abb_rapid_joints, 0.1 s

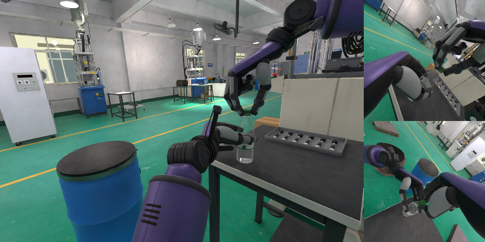R joints 106 6 -90 67 110 -60 -19, 807 170 1021, -1 -2 -100, 21 98 -2, 20, tips 27 57 217, 41 102 219, 11 105 219, -18 72 99, -38 72 90. L joints 15 17 -6 119 40 -46 66, 807 175 915, 37 -90 -22, -93 -38 -1, 56, tips 27 -40 217, 36 -122 219, 7 -122 219, -22 -121 212, -48 -120 191. Torso joints 359. Camera 175 373 1158, 96 8 -27, 6 -100 -6
T_ROB_R: MoveAbsJ [106.1,5.6,-90.0,67.1,109.6,-60.1,-18.6], vmax, fine, tool0;
T_ROB_R: g_MoveTo 20.2;
T_ROB_R: Set_thumb [26.7,56.7,217.3];
T_ROB_R: Set_index [41.4,101.8,219.4];
T_ROB_R: Set_middle [11.0,104.6,218.7];
T_ROB_R: Set_ring [-17.5,72.3,99.3];
T_ROB_R: Set_little [-38.2,72.4,89.8];
T_ROB_L: MoveAbsJ [14.7,16.5,-6.3,119.2,40.1,-46.1,65.7], vmax, fine, tool0;
T_ROB_L: g_MoveTo 56.0;
T_ROB_L: Set_thumb [26.7,-39.8,217.5];
T_ROB_L: Set_index [36.5,-121.8,219.3];
T_ROB_L: Set_middle [7.1,-122.1,219.2];
T_ROB_L: Set_ring [-21.5,-120.5,211.8];
T_ROB_L: Set_little [-47.8,-120.3,190.9];
Set_torso [359.5];

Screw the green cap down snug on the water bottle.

T_ROB_R: MoveAbsJ [109.4,7.7,-94.5,74.3,102.3,-53.9,1.5], vmax, fine, tool0;
T_ROB_R: g_MoveTo 5.5;
T_ROB_R: Set_thumb [28.6,78.5,211.2];
T_ROB_R: Set_index [39.4,90.9,215.3];
T_ROB_R: Set_middle [10.6,94.7,214.6];
T_ROB_R: Set_ring [-17.5,75.3,97.3];
T_ROB_R: Set_little [-38.2,73.4,88.8];
T_ROB_L: MoveAbsJ [14.7,16.4,-6.3,119.3,39.8,-46.3,65.9], vmax, fine, tool0;
T_ROB_L: g_MoveTo 41.1;
T_ROB_L: Set_thumb [26.7,-61.9,213.2];
T_ROB_L: Set_index [36.6,-109.2,216.5];
T_ROB_L: Set_middle [7.3,-116.0,217.6];
T_ROB_L: Set_ring [-21.5,-118.6,211.8];
T_ROB_L: Set_little [-47.7,-120.0,190.9];
